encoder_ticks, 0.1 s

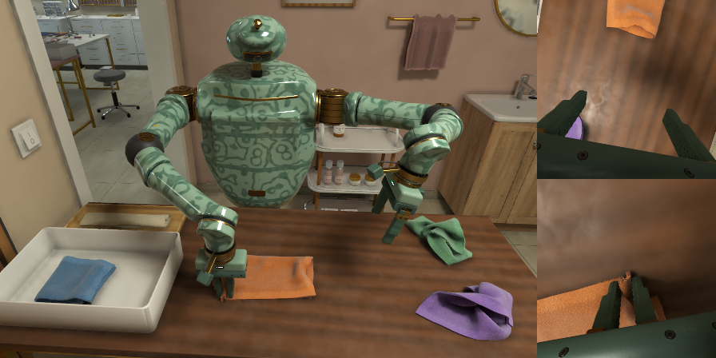R joints 98 7 -107 63 123 -88 80, 571 -41 15, 0 1 -100, 0 -100 -1, 16. L joints 107 64 -88 97 142 -110 -20, 491 326 180, 0 -26 -97, -100 -1 0, 100. Torso joints 296. Base. Camera 1153 99 686, -86 -5 -51, -6 100 0
3160,2133,830,2768,3447,1050,2962,16,3261,2777,1047,3147,3668,798,1819,100,296,0,0,2048

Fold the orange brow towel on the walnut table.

3157,2125,830,2756,3453,1043,2960,9,3262,2777,1046,3147,3669,797,1819,100,296,0,0,2048
